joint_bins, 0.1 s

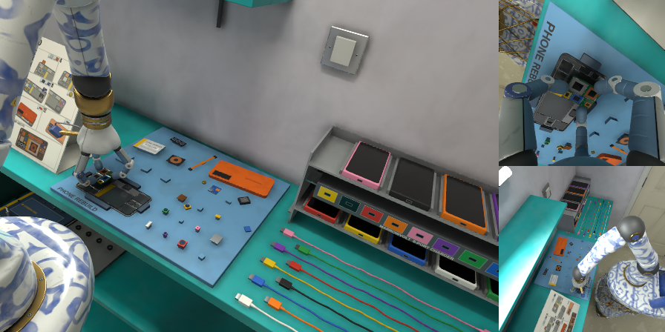R joints -4 30 23 123 -22 31 42, 408 156 830, 0 0 -100, 100 2 0, 43, tips 0 -30 133, 26 14 133, -26 14 132. Torso joints 504. Base. Camera -34 -390 1375, 76 30 -57, 47 -87 17

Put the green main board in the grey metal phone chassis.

128 128 128 128 128 128 128 51 128 128 128 128 128 128 128 128 128 128 128 128 128
